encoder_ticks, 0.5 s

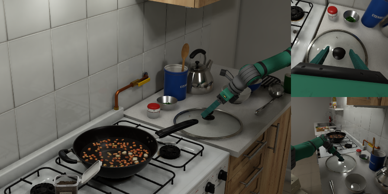R joints 32 94 -101 142 -134 64 -106, 466 303 68, 41 47 -78, 75 -66 0, 85. Camera -1392 945 983, 90 -17 -40, -17 -98 2
2409,3122,895,3666,526,2780,843,85

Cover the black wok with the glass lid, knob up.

2405,3115,885,3660,514,2779,843,85
